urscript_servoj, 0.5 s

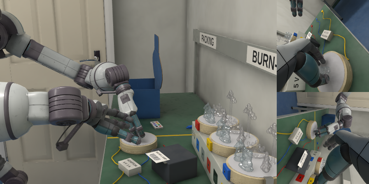R joints 24 75 1 98 -47 49 42, 700 -504 189, 85 16 -50, -19 98 0, 119, tips 21 -14 152, 30 130 154, 6 130 154. L joints 83 14 -68 94 49 -63 -18, 725 -208 65, 35 4 -94, -14 99 0, 38, tips 22 -29 153, 30 -87 154, 6 -89 154. Torso joints 443. Base. Camera 699 -1382 538, 3 97 -25, 100 -4 -2
servoj([0.4160, 1.3155, 0.0246, 1.7147, -0.8217, 0.8547, 0.7303]) # right
rq_move(0) # right
set_thumb([0.021, -0.014, 0.152]) # right
set_index([0.030, 0.130, 0.154]) # right
set_middle([0.006, 0.130, 0.154]) # right
servoj([1.4554, 0.2465, -1.1807, 1.6427, 0.8482, -1.0910, -0.3194]) # left
rq_move(173) # left
set_thumb([0.022, -0.029, 0.153]) # left
set_index([0.030, -0.087, 0.154]) # left
set_middle([0.006, -0.089, 0.154]) # left
set_torso([0.443])
set_base([0.000, 0.000, 0.0000])

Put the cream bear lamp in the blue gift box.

servoj([0.4101, 1.3155, 0.0289, 1.7156, -0.8208, 0.8544, 0.7288]) # right
set_middle([0.006, 0.130, 0.155]) # right
servoj([1.4513, 0.2481, -1.1809, 1.6411, 0.8475, -1.0867, -0.3217]) # left
rq_move(166) # left
set_thumb([0.022, -0.027, 0.153]) # left
set_index([0.030, -0.090, 0.154]) # left
set_base([0.000, 0.000, 0.0001])
